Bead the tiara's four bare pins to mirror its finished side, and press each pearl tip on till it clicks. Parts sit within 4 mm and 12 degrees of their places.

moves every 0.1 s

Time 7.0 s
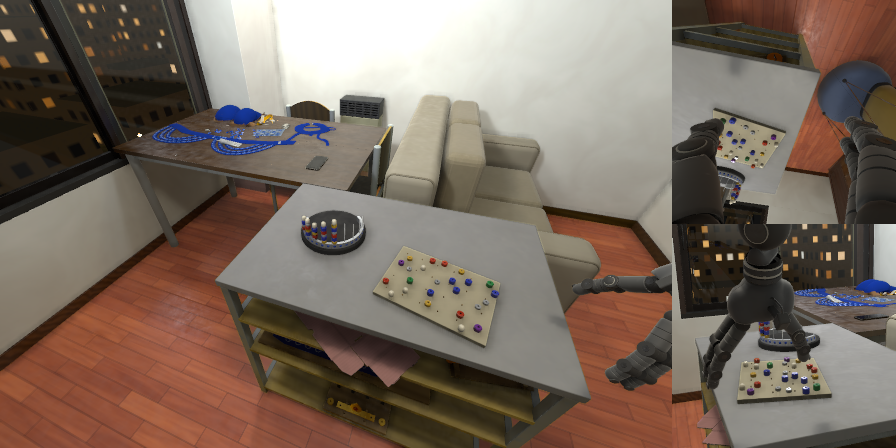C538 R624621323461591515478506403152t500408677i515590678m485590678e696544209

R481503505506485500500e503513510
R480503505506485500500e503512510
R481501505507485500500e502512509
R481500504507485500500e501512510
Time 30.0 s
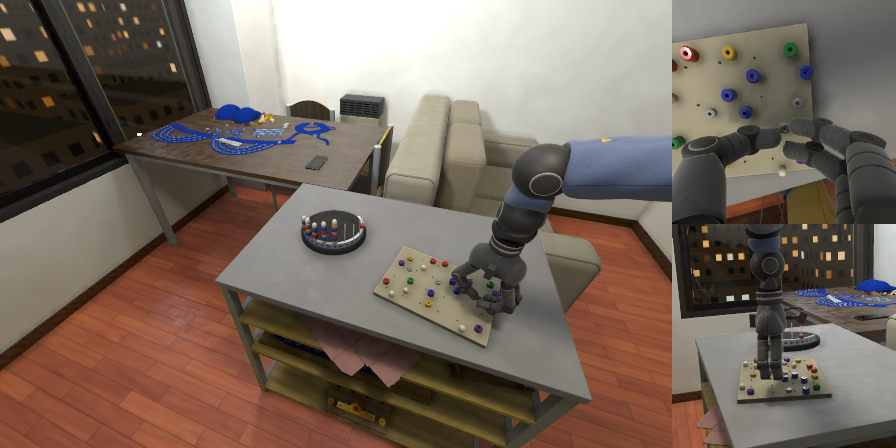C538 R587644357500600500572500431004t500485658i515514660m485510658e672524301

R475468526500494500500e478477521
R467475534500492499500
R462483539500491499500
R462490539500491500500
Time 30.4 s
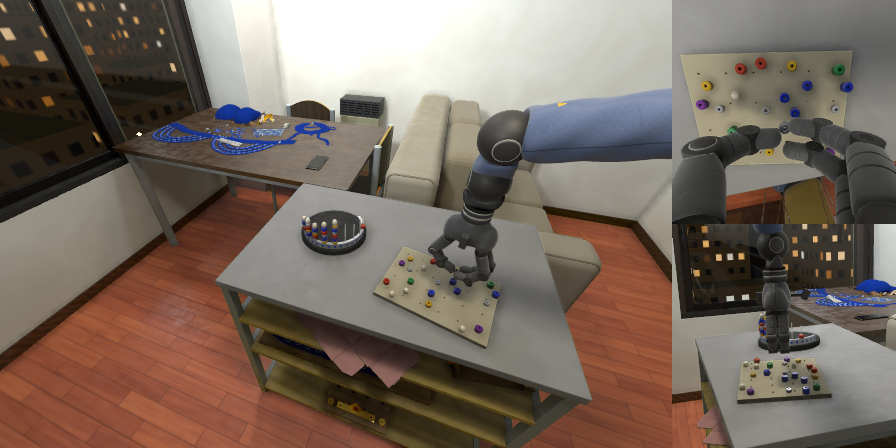C538 R574635372501600500580499440004t500485658i515514660m485510658e660515313

R462492540500490500500e464492535
R462492539501490500500e462492533
R460491540501489500500e460494533
R461492540501489500500t500503499i500494497e460496531
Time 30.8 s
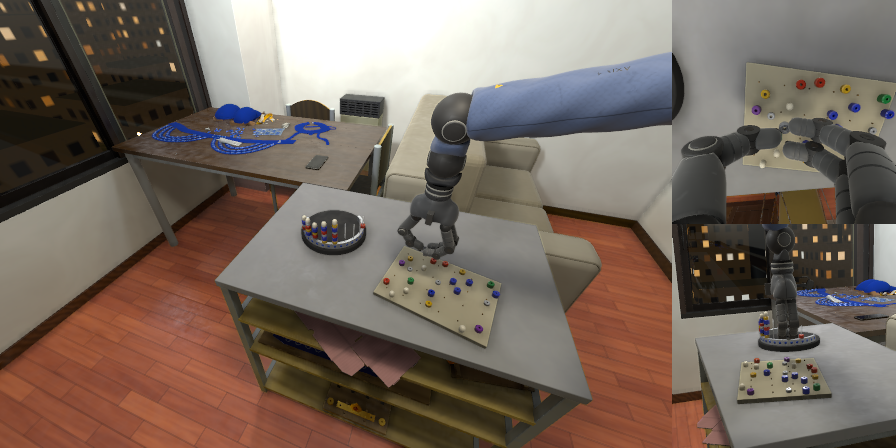C538 R558632389501600500588499453004t500485658i515514660m485510658e642511328

R462492540501489500500e460497529
R462492540501489500500e459498527
R462491540501489500500e457498526
R461491540501490500500e455499525
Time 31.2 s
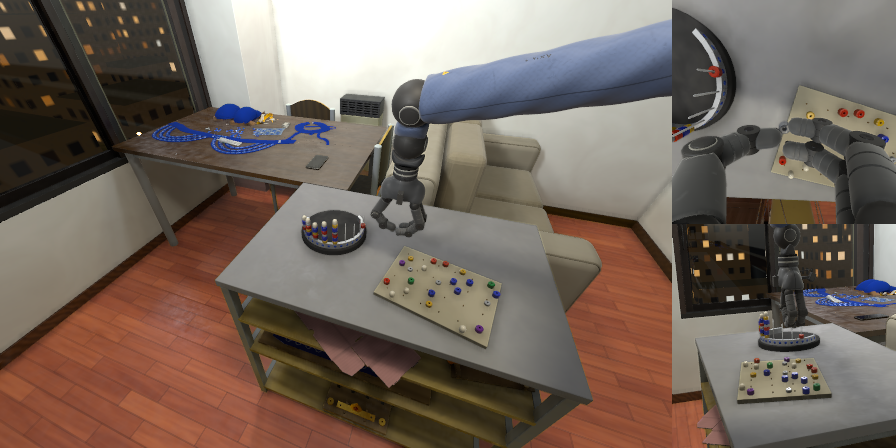C538 R542629407501600500595499468004t500485658i515514660m485510658e623509340

R462492540501491500500t500503499e455500523
R462493539501492500500e453502522
R463495538501493500500e453503520
R469498532501495500500i500495498m500501501
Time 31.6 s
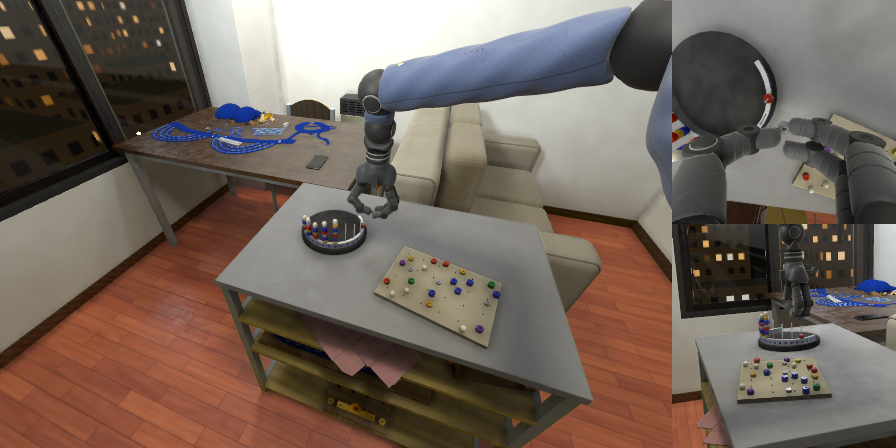C538 R527627423501600499598499479004t500485659i515514660m485510658e603508349

R478503523501497500500i500496498
R487504513t500502499
R494503504
hold
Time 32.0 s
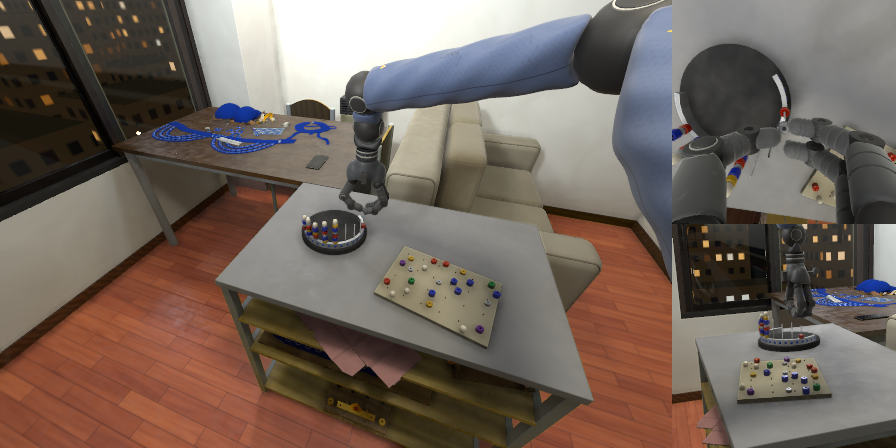C538 R523629428501600500598499480005t500485659i515514660m485510659e594510353

Rm500501500
hold
hold
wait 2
R500504500
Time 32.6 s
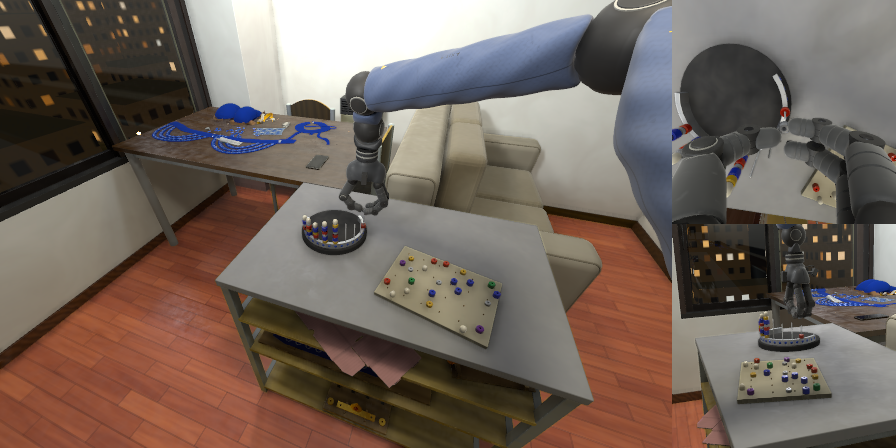C538 R523629428500600500598500480005t500485659i515514660m485511659e595510353

R501510501
R500512500
R500510500
R499507499
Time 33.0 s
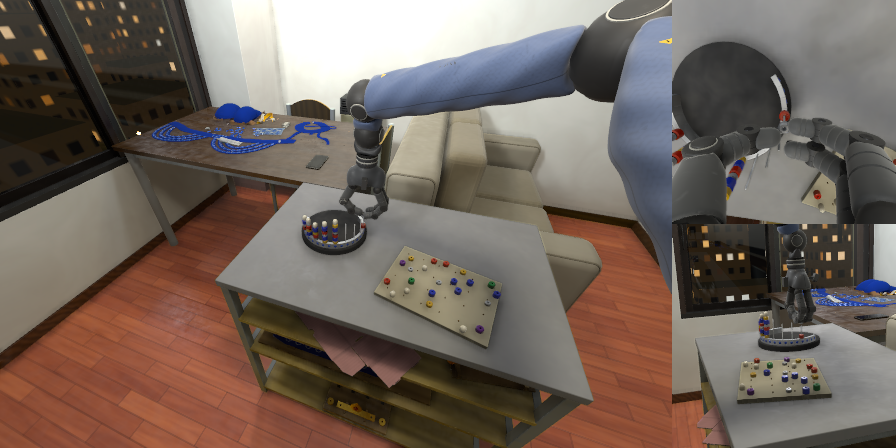C538 R523634429500600500598500480005t500485659i515514660m485511659e595513354

R499507499
R499509499
R499513499
R499515499
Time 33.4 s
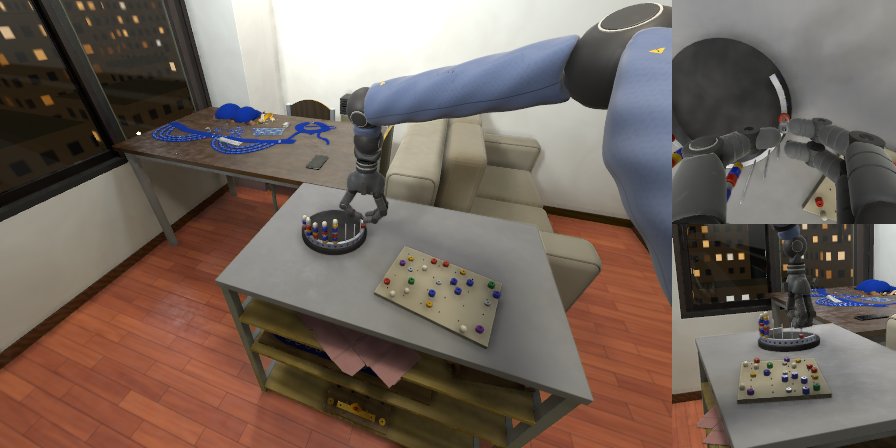C538 R523638429501600500598500480005t500485659i515514660m485511659e595516355

R499514499
R499507499
R500502499
hold
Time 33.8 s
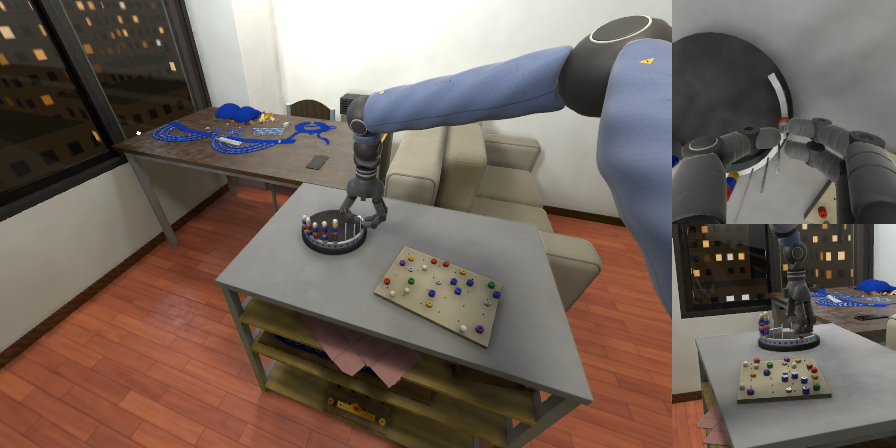C538 R523643429501600500598500480005t500485659i515514660m485511659e595518356

hold
hold
R499499499t500501499i500498499
R499500499t500500501i500499500
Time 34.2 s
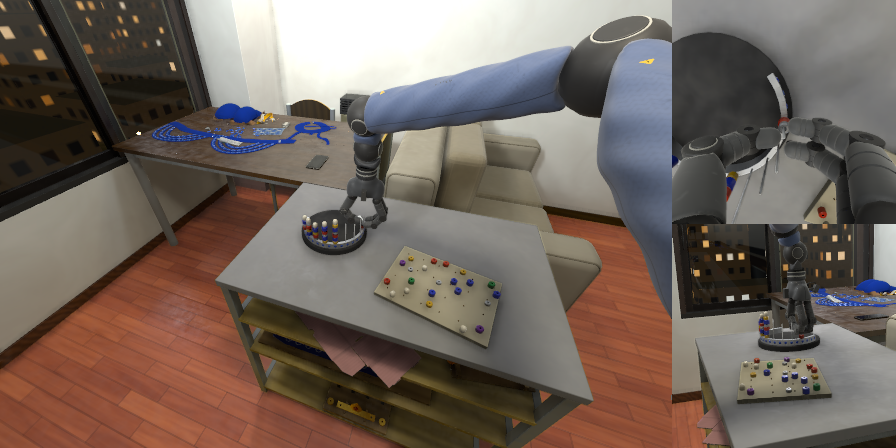C538 R523643429500600500598500480005t500485659i515514660m485511659e595518356

R499499499t500498500i500502500m500502500
R499497499t500497500i500503500m500503500
R499489499t500494499i500506500m500507500
R500481498m500507501
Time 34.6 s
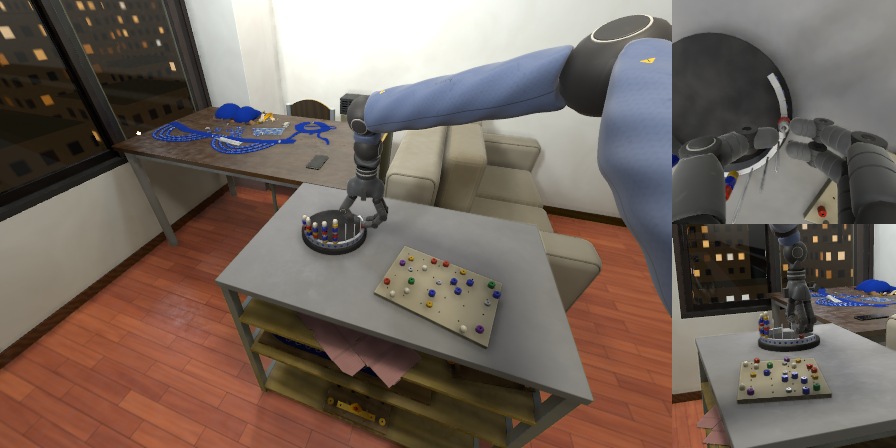C538 R523641429501600500598500480011t500482659i515516660m485514659e595518355

R505470494
R512464489
R525472479
R536487470m500501500e541489481
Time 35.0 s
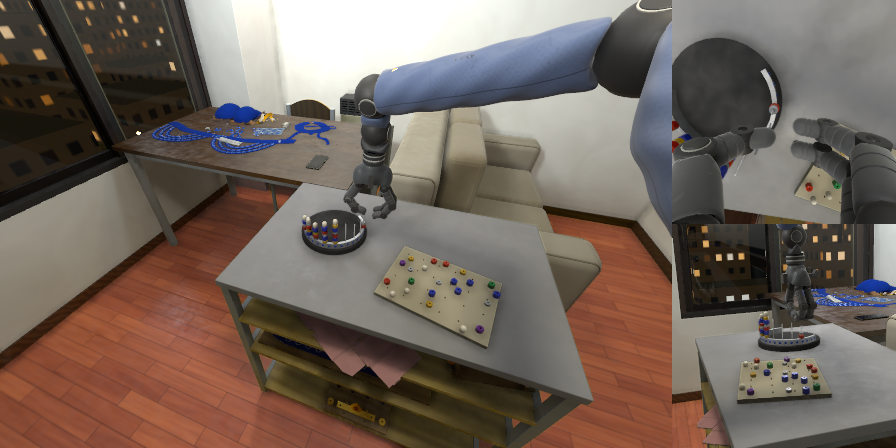C538 R529629424501600501598500480018t500479658i515519660m485519660e603510350

R543498466e547495479
R543501466e546498478
R542503465e546502477
R542503465499500500500e545502475
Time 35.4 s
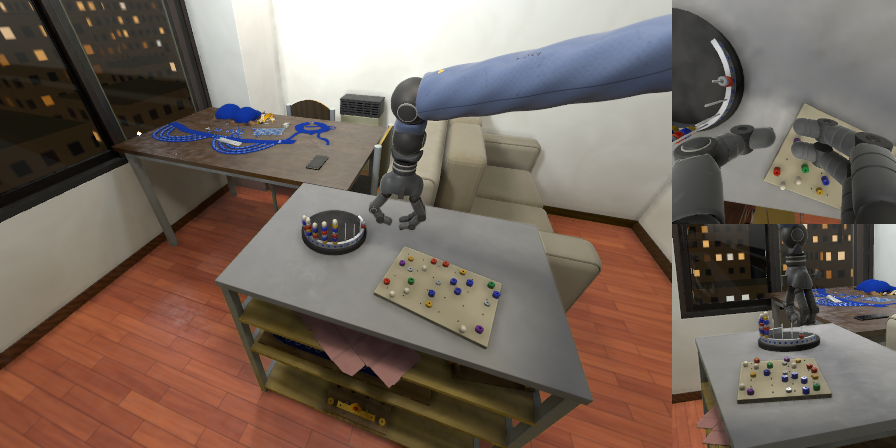C538 R547630410500600501598500480019t500478658i515520660m485520660e623508340

R543503465e544503473
R542503466e542504472
R542503465e542505470
R542502466e540505469
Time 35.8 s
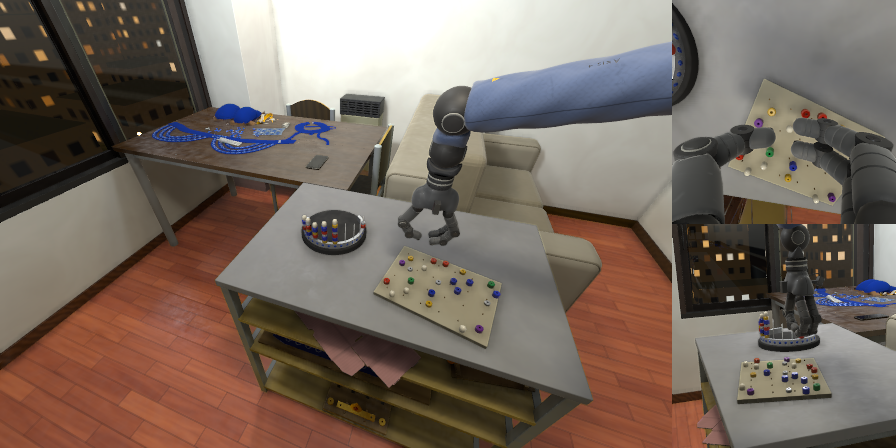C538 R565632395500600501598501480019t500478658i515520660m485520660e642508328

R543503465e539505467
R542503465
R542503466
R542503466
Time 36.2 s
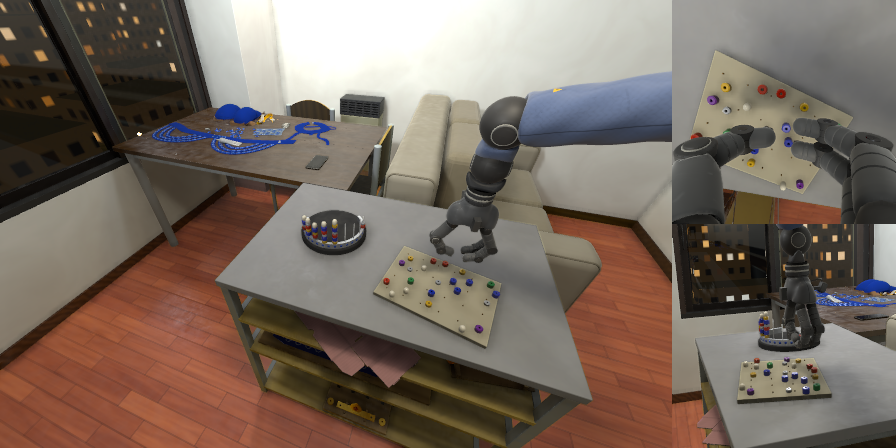C538 R583633381500600501598500481019t500478658i515520660m485520660e659511312

R542505466e536511460
R541508467e532512461
R536517471e528517467
R529526476e522521476
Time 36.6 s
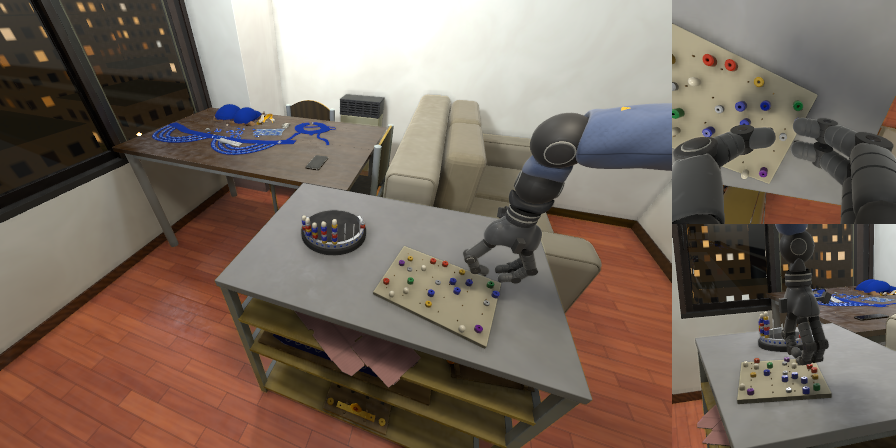C538 R601638368499600501598501481019t500478658i515520660m485520660e673516296

R516527486
R506522493
R501512498
R499504499
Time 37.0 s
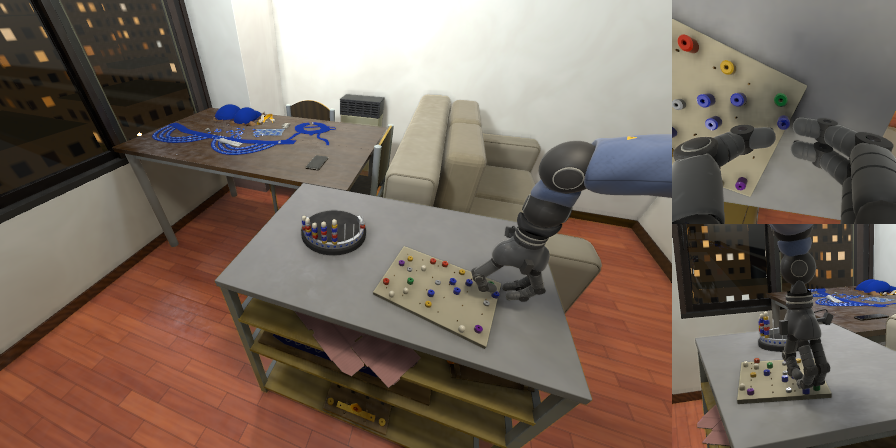C538 R605648364500600500598500481019t500478658i515520660m485520660e676522293

R499499499
hold
hold
hold
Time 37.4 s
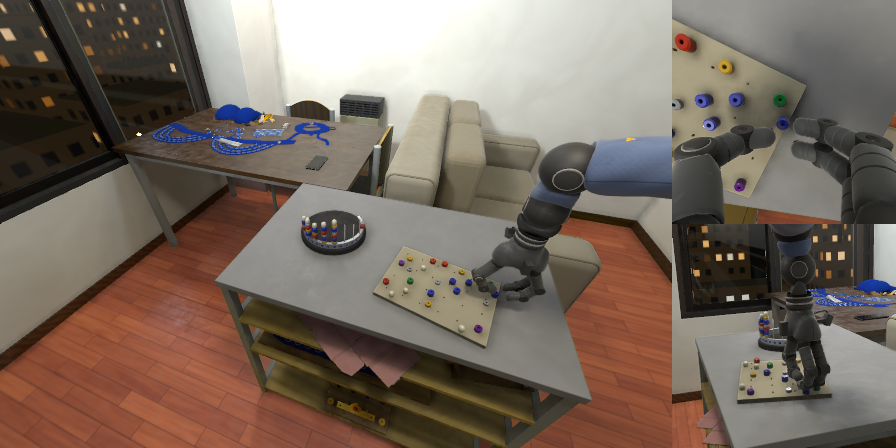C538 R605648364500600500598500480019t500478658i515520660m485520660e676522293

R498501500500504500500
R497504500500508500500
R497507500500507500500
R498508499500505500500
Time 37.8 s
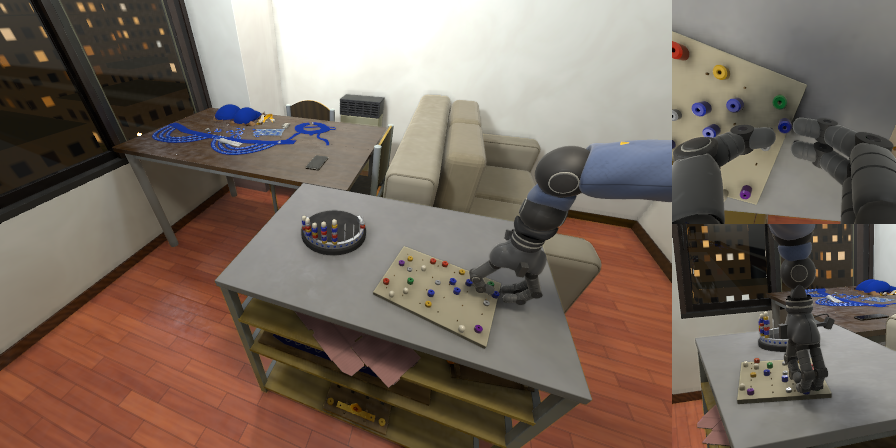C538 R605651364500600500596500472019t500478658i515520660m485520660e676523294

R499505499
R499501499
hold
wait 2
Rt500505500i500495500m500495500
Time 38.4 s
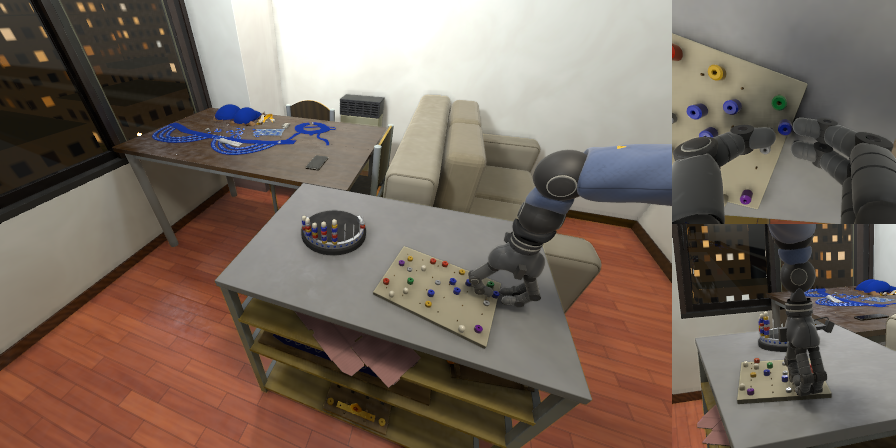C538 R605652364500600500596500471019t500478658i515520660m485520660e676524295

hold
Rt500505500i500495500m500495500
Rt500504500i500496500m500496500
Rt500498500i500499499m500499500
